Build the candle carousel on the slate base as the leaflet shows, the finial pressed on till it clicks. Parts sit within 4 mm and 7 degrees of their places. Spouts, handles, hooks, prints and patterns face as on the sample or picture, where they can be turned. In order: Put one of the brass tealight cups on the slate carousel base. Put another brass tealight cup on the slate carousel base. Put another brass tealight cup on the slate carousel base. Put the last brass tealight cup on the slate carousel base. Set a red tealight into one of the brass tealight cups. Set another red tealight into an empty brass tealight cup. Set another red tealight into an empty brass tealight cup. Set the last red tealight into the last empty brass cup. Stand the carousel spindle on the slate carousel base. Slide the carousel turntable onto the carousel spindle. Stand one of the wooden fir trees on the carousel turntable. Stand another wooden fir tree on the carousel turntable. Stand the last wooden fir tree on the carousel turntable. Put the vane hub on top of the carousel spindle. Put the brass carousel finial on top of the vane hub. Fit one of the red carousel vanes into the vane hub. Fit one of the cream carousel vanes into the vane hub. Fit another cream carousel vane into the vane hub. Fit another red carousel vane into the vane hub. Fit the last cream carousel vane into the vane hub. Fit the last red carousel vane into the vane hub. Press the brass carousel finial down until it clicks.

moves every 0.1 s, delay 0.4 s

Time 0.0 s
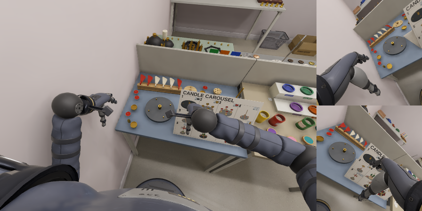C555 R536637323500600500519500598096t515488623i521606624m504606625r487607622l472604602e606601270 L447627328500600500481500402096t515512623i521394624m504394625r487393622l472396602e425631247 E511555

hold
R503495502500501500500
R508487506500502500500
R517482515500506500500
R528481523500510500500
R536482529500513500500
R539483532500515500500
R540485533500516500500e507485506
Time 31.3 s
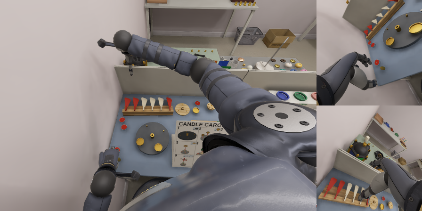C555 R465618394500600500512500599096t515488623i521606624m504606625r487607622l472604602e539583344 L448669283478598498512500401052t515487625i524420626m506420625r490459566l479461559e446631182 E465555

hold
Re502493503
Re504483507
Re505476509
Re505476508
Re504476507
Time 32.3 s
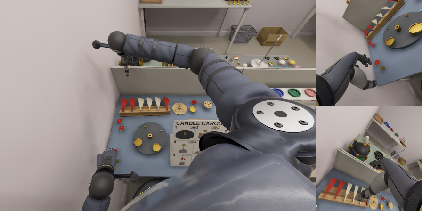C555 R463618393500600500511500599096t515488623i521606624m504606625r487607622l472604602e539575348 L447669283478598498513500401052t515487625i524420626m506420625r490459566l479461559e446631182 E465555

Re497473503
Re496476502
Le500499500
hold
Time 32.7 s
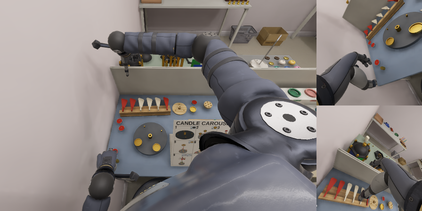C555 R463618393500600500511500599096t515488623i521606624m504606625r487607622l472604602e540561350 L447669283478598498513500401052t515487625i524420626m506420625r490459566l479461559e446631182 E465555

hold
hold
hold
hold
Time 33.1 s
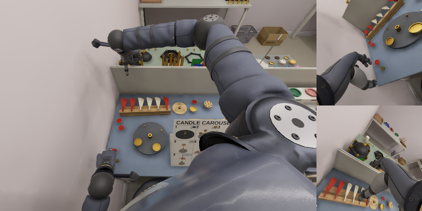C555 R463618393500600500511500599096t515488623i521606624m504606625r487607622l472604602e539554351 L447669283478598498513500401052t515487625i524420626m506420625r490459566l479461559e446631182 E465555

Rr500498500
Ri501500500m501500500r500475500l501490505
Ri502500500m502500500r501445484l504460505
Ri502500500r502442458l507438483
Rr502465448l506451456
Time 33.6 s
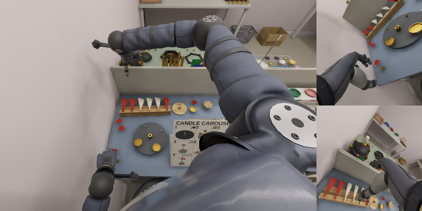C555 R463618393500600500511500599096t515488623i521606624m504606625r487606622l472604602e539554351 L447669283478598497513500401052t515487625i524420626m506420625r490459566l479461559e446631182 E465555

Rr501489468l503479457
Rl500499479
Rr501500498l500500495
R502500500t500505501i500492501m500495500r500501496l500500496
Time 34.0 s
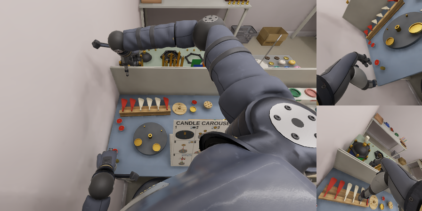C555 R463618393500600500511500599096t515488623i523606624m506606625r489541581l478540585e539554351 L447669283478598497513500401052t515487625i524420626m506420625r490459566l479461559e446631182 E465555

R509499499t500512501i500485501m500488500r500501496
R518501497500499499500t500513501i500486500m500488500
R530510495500498499500t500513500i501489500m500488500
R540520494500496498500t500512500i501495500m500488500
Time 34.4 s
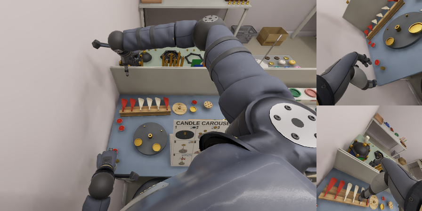C555 R463618393500600500511500599096t515488623i523605624m506606625r490540570l479538563e539554351 L447669283478598497513500401052t515487625i524420626m506420625r490459566l479461559e446631182 E465555

R545528494500495497500t500506500i500495500m500490500
R546530494499496497500t500505500i500496500m500495500
R545532493499496497500t500506500r500500499e538506492
R544532493500495498500t501519498i499491499m500492498r500500497l501501498e535505491
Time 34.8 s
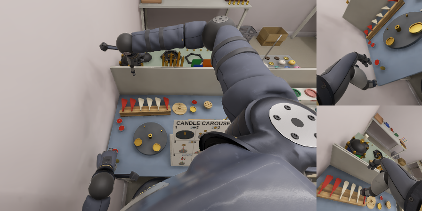C555 R473621392501600500509500600070t515504624i524587625m506590625r490540566l478539560e546554351 L447669283478598498513500401052t515487625i524420626m506420625r490459566l479461559e446631182 E465555

R544533493500495498500t500505500i500497500m500497500r500500499l500500499e533505490
R544533493500496497500t500495500i500502500m501501500r500500501
R544533493500496497500t499490501l500500501
R544533493500495497500m500502500
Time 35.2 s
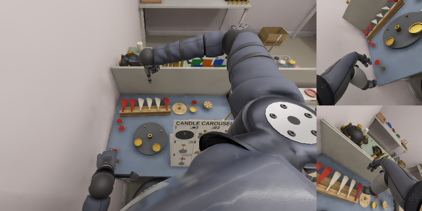C555 R492634389505600500502500600055t515513624i524582625m506583625r490540566l478539560e563559348 L447669283478598498513500401052t515487625i524420626m506420625r490459566l479461559e446631181 E465555

R544533494500495497500
R544533494500495497500
R544533493500495497500
R544533493501496498500
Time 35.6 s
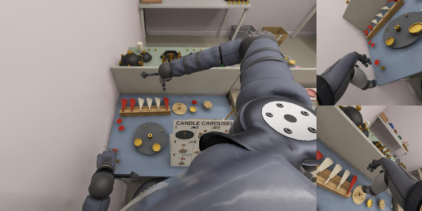C555 R511648386509600500495500600054t515513624i524582625m507582625r490540566l478539559e576561344 L447669283478598497513500401052t515487625i524420626m506420625r490459566l479461559e446631181 E465555

R544534493501496498500
R544534493501495497500e512504491
R543534494501495497500e507505494
R542534494500496497500
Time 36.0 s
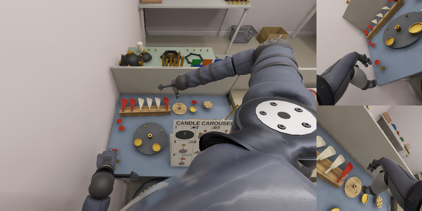C555 R531662384514599501487500599056t515511625i524582625m506582625r490540566l478539560e586564338 L447669283478598498513500401052t515487625i524420626m506420625r490459566l479461559e446631182 E465555

R540534494500496498500
R537533494501496498500
R529529495501497498500
R519521496500498499500
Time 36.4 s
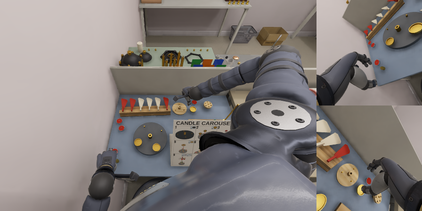C555 R552679380518598503480500598056t515511625i524582625m506582625r490540566l478539560e592567334 L447669283478598498513500401052t515487625i524420626m506420625r490459566l479461559e446631182 E465555

R508511498
hold
hold
R500499500
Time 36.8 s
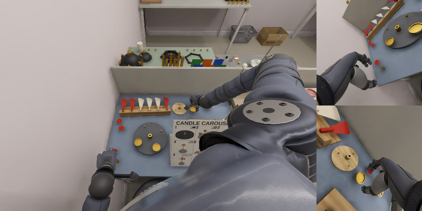C555 R564691378520598505475500597056t515511625i524582625m506582625r490540566l478539560e592572332 L447669283478598498513500401052t515487625i524420626m506420625r490459566l479461559e446631182 E465555

hold
hold
hold
hold
hold
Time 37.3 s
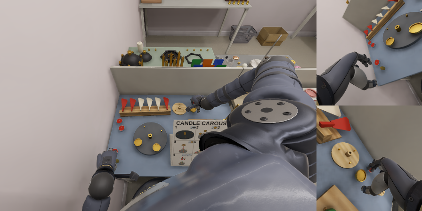C555 R565692378520598505475500597056t515511625i524582625m506582625r490540566l478539560e592573332 L447669283478598498513500401052t515487625i524420626m506420625r490459566l479461559e446631182 E465555

R495503501
R490506501
R490509501
R495511500
R498512500
R500511500
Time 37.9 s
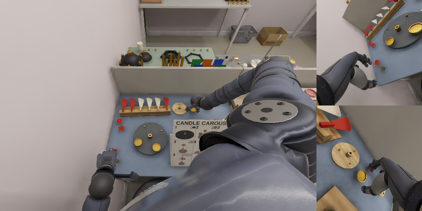C555 R564693379520598505475500597056t515511625i524582625m506582625r490540566l478539560e591574332 L447669283478598498513500401052t515487625i524420626m506420625r490459566l479461559e446631182 E465555

R500507500
hold
hold
hold
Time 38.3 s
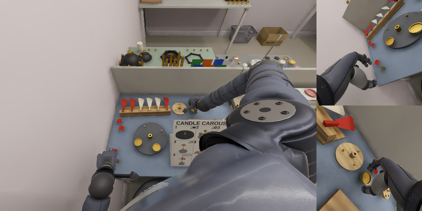C555 R562698379520598505475500597056t515511625i524582625m506582625r490540566l478539560e587579333 L447669283478598498513500401052t515487625i524420626m506420625r490459566l479461559e446631182 E465555

Rt500506499i500495500m500495500
hold
Rt500505500i500495500m500495500
Rt500504500i500495500m500496500
Ri500495500m500496500
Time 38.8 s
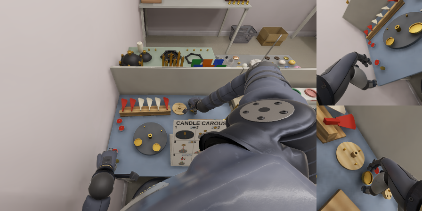C555 R562699379520598505475500597053t515513624i524581625m506581625r490540566l478539560e587579333 L447669283478598498513500401052t515487625i524420626m506420625r490459566l479461559e446631182 E465555

Rt500504500i500495500m500496500
Rt500499500i500501500m501500500
Rt501506500i500498500m500499500r500500499l500500499
Rt501512498i499496499m500496499r500500497l501500497
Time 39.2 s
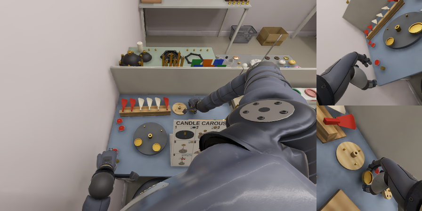C555 R562699379520598505475500597042t515518624i524575625m506575625r490540566l478539560e587579333 L447669283478598498513500401052t515487625i524420626m506420625r490459566l479461559e446631182 E465555

Rt501515498i499493499m500494499
R499494499m500494498r500500497l501501497
R498482499t501514498i499491499m500492498r500500497e506485502
R494471498t501514497l500500498
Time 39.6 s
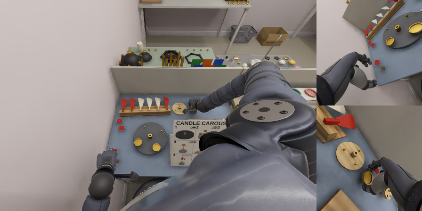C555 R562699379520598505475500597040t515519624i524574625m506574625r490540565l479539558e587579333 L447669283478598498513500401052t515487625i524420626m506420625r490459566l479461559e446631182 E465555

R486466494r500500497l500500498
R475466489l500500498
R464469485r500501497l500501498
R456476482
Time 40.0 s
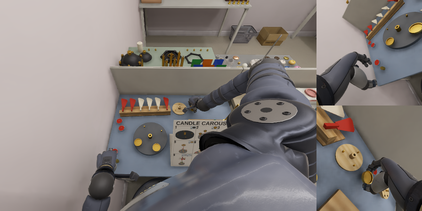C555 R561694378520598505475500597039t515520625i524574626m506574625r490540561l479540555e588577333 L447669283478598497513500401052t515487625i524420626m506420625r490459566l479461559e446631181 E465555

R451483480500501500500e483503511
R448489479r500501498l500501498
R447494480
R447497479
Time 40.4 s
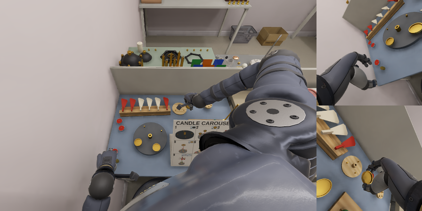C555 R549680373520598505475500597039t515519624i524573626m506573625r490541558l478540553e592569333 L447669283478598498513500401052t515487625i524420626m506420625r490459566l479461559e446631182 E465555

R448499478r499502499e461516514
R448501478e457516513
R447502479e455519509
R447504479500501500500e454521505
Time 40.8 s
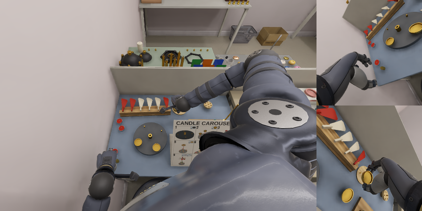C555 R524676363520598505476500597039t515520624i524573626m506573625r490542556l478542551e580574339 L447669283478598497513500401052t515487625i524420626m506420625r490459566l479461559e446631181 E465555

R448506479e452521502
R451510479e453521498
R456515481e456521494
R466518486
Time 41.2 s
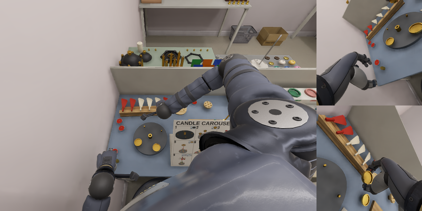C555 R504677355520598505476500597039t515520624i524573626m506573625r489543556l478542551e566579343 L447669283478598498513500401052t515487625i524420626m506420625r490459566l479461559e446631181 E465555

R479520492
R491516496
R497508498
hold
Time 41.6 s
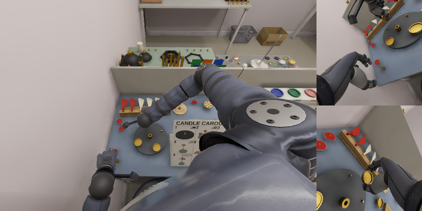C555 R484682347520598505477500597039t515520624i524573626m506573625r489543556l478542551e546588342 L447669283478598498513500401052t515487625i524420626m506420625r490459566l479461559e446631182 E465555

R500499500
hold
hold
hold
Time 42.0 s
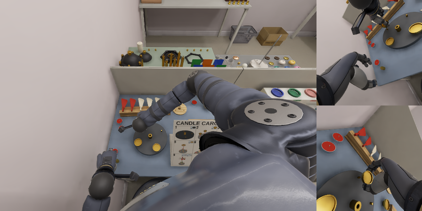C555 R480688345520598505477500597039t515520624i524573626m506573625r489543556l478542551e540594339 L447669283478598497513500401052t515487625i524420626m506420625r490459566l479461559e446631181 E465555

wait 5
R498502499500500501500
R496505498499500502500
R495506497498500503500
R497505498
R498503499
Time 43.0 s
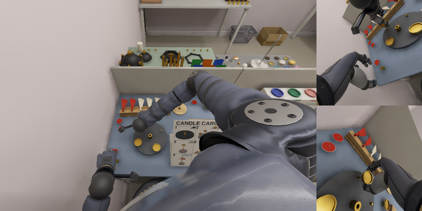C555 R480687346520598505477500597039t515520624i524573626m506573625r489543556l478542551e540594339 L447669283478598498513500401052t515487625i524420626m506420625r490459566l479461559e446631181 E465555

R499502500
R500502500
R501503500
R500505500
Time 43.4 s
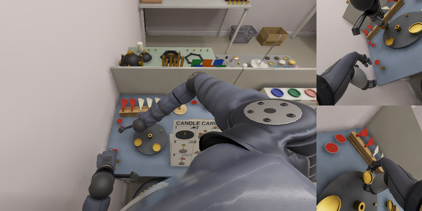C555 R479690345517599503477501597039t515520624i524573626m506573625r489543556l478542551e539595338 L447669283478598497513500401052t515487625i524420626m506420625r490459566l479461559e446631182 E465555

R500506499
R500507499
R500507500
R500504500
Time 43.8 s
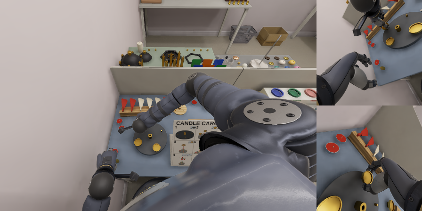C555 R479691345517599503477501597039t515519624i524573626m506573625r489543556l478542551e539596338 L447669283478598498513500401052t515487625i524420626m506420625r490459566l479461559e446631182 E465555

hold
hold
Rt500511498i500495499m499495499
Rt500504500i500498500m500498500
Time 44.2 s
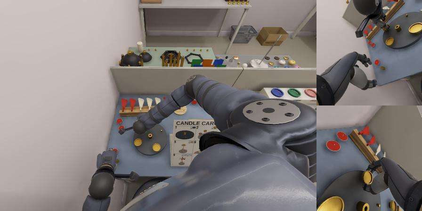C555 R479694345517599503477501597039t515520624i524573626m506573625r489543556l478542551e538597337 L447669283478598498513500401052t515487625i524420626m506420625r490459566l479461559e446631182 E465555

Rt500499500i500501500m500501500
Rt500498500i500502500m501502500
Rt500497500i500503500m500503500
Rt500496500i500504500m500504500
R500500500t500494500i500507500m500507500r500498504l500499504
Rl500499503
Rr500498506l501498505
Rl500500503
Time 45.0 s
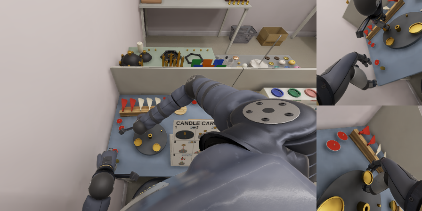C555 R479694345517599503477501597044t515517624i524576626m507576625r489543556l478542551e538597337 L447669283478598498513500401052t515487625i524420626m506420625r490459566l479461559e446631182 E465555

R500499500r500500504l500501503
R500492500l501500502e501494504
R501484501r500500502l501500502e503490507
R504482502500501500500r500500502e507489508
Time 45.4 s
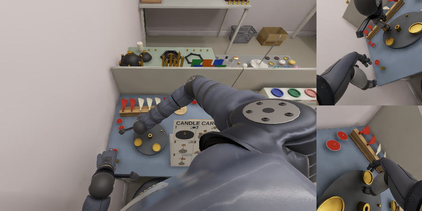C555 R479694345517599503477501597056t515511624i524582626m506582625r490541560l478540554e538597337 L447669283478598498513500401052t515487625i524420626m506420625r490459566l479461559e446631182 E465555

R509484505500504500500l500499501e510491506
R517488510500509500500r500499501e513492505
R524492515500513500500
R529497518500517499500l501500501
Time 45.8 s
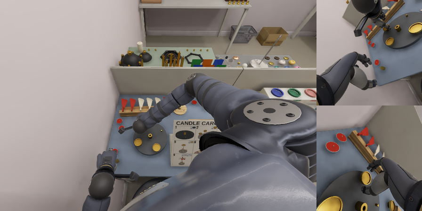C555 R479691345517599503477501597057t515511624i524583626m506582625r490541564l478540558e539595338 L447669283478598497513500401052t515487625i524420626m506420625r490459566l479461559e446631182 E465555

R532500519500518499500
R535502518500519499500e517497500
R536502515500519499500e516497500
R537502510500519499500e517498499
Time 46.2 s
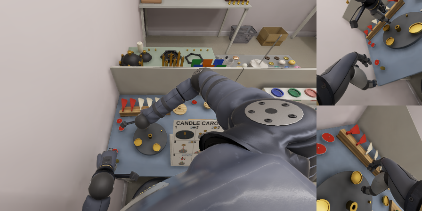C555 R485685349517599501489501599057t515511624i524583626m506582625r490540566l478539559e545592341 L447669283478598498513500401052t515487625i524420626m506420625r490459566l479461559e446631182 E465555

R538503506500519499500e519499498
R538503502500518499500e519499497
R538503498500518499500e519500496
R538503493500519499500e519499496
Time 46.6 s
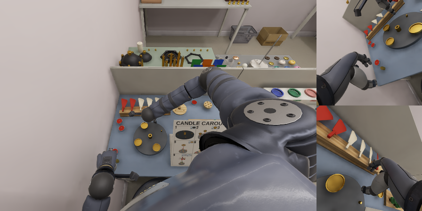C555 R502686356518598496520501598057t515511624i524583626m506582625r490540566l479539560e554590340 L447669283478598498513500401052t515487625i524420626m506420625r490459566l479461559e446631182 E465555

R537503490500519499500
R535505490500518499500
R532507491500516499500
R523509493500511499500
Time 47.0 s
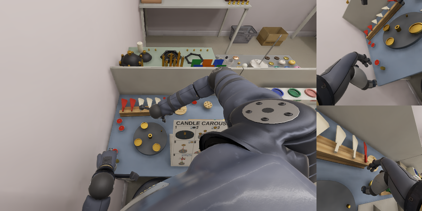C555 R518687356517598491546500589057t515511624i524583626m506582625r490540566l479539560e563590339 L447669283478598498513500401052t515487625i524420626m506420625r490459566l479461559e446631181 E465555

R515510496499507499500
R506507498
R501503499500501500500
hold
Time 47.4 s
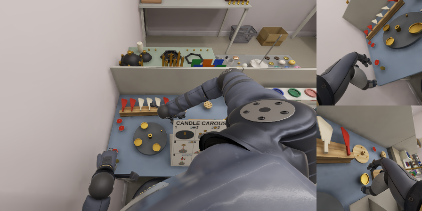C555 R531689353515598487565500576057t515511624i524583626m506582625r490540566l479539560e568590337 L447669283478598497513500401052t515487625i524420626m506420625r490459566l479461559e446631182 E465555

hold
hold
hold
hold
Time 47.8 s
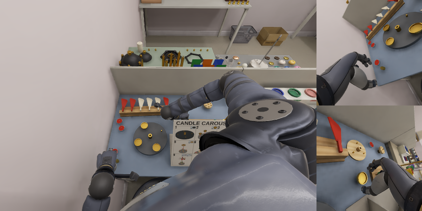C555 R535692351515598485570500571057t515511624i524583626m506582625r490540566l479539560e570591336 L447669283478598497513500401052t515487625i524420626m506420625r490459566l479461559e446631181 E465555

R499506500
R499513500
R500517500
R501515500
R500509500
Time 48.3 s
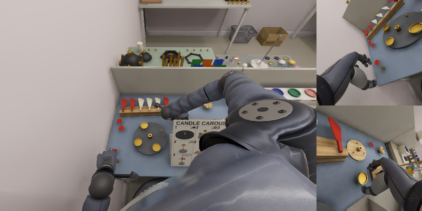C555 R535693351515598486570500572057t515511624i524583626m506582625r490540566l479539560e569592336 L447669283478598498513500401052t515487625i524420626m506420625r490459566l479461559e446631182 E465555

hold
hold
hold
Rt500505500i500495500m500495500
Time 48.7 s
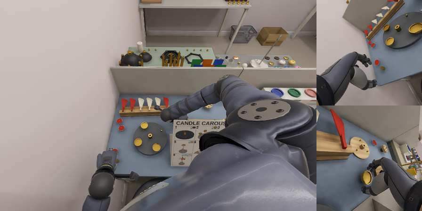C555 R535699351515598485570500572057t515511624i524583626m506582625r490540566l479539560e567595335 L447669283478598497513500401052t515487625i524420626m506420625r490459566l479461559e446631181 E465555

hold
Rt500505500i500495500m500495500
Rt500504500i500494500m500495500
Rt500504500i500494500m500495500
Rt500504500i500494500m500495500
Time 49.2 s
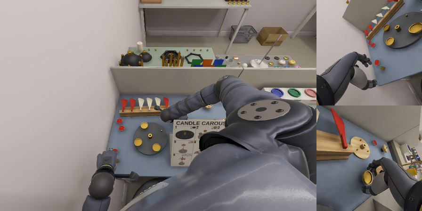C555 R535699351515598486570500572050t515514625i524579626m506579625r490540566l479539560e567595334 L447669283478598498513500401052t515487625i524420626m506420625r490459566l479461559e446631182 E465555

Rt500499500i500499500m500495500
Rt500504499i499497499m500499499
Rt501510499i499495499m500498499r500501498l500500498
Rt501515498i499493499m500496499r500500497
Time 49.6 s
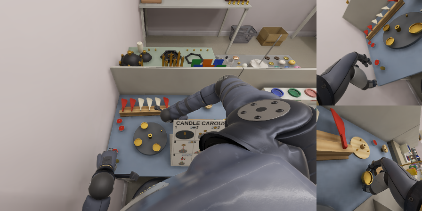C555 R535699351515598486570500572042t515517625i524574626m506574625r490540566l479539560e566595334 L447669283478598498513500401052t515487625i524420626m506420625r490459566l479461559e446631182 E465555

R499495500m500495499l501500497
R498487500t501514497i499491498m500493498r500500497e502492505
R493482501500499500500r500500497l501501498
R486481503500497500500r500500497l500500498
R476483504500495500500r500500497l500500498
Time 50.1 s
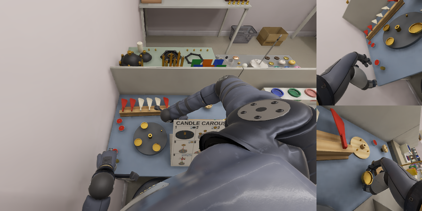C555 R535699351515598486570500572040t515518624i524573626m506573625r490540564l479540558e567595334 L447669283478598497513500401052t515487625i524420626m506420625r490459566l479461559e446631182 E465555

R467487505500493500500t501516497l500500498
R463490502500493500500r500501497l500501498
R465491497500494500500l500501498
R470491488500494500500e480502503
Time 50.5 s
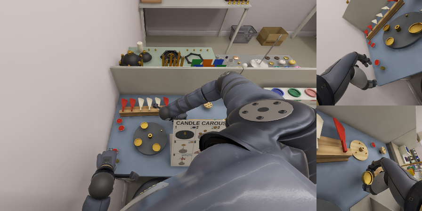C555 R532692352515598486568500573039t515518624i524572625m507572625r490540561l479540555e567592336 L447669283478598497513500401052t515487625i524420626m506420625r490459566l479461559e446631182 E465555

R475491478500493500500e483502502
R479493471500493500500r500501499l500501499
R483496469500494500500
R487501474500495500500
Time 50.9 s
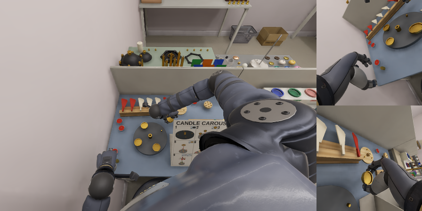C555 R518688353516598487561500579039t515518624i524572625m507572625r490541558l478541553e559593338 L447669283478598497513500401052t515487625i524420626m506420625r490459566l479461559e446631181 E465555

R492506483500497500500t502516497m499493498r500502499
R496507491
R499504497
hold
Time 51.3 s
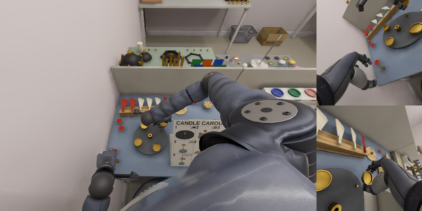C555 R508685342518598489553500585039t514518624i524572625m507572625r490541557l478542551e553595338 L447669283478598497513500401052t515487625i524420626m506420625r490459566l479461559e446631182 E465555

hold
hold
hold
hold
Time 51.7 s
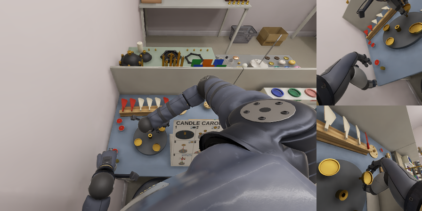C555 R506687337518598490551500586039t515518624i524572625m506572625r490543556l478542551e550598336 L447669283478598497513500401052t515487625i524420626m506420625r490459566l479461559e446631182 E465555

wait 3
R499505500500499502500
R499509501501499503500
R500508500
R500504500
R499502500
R499503500
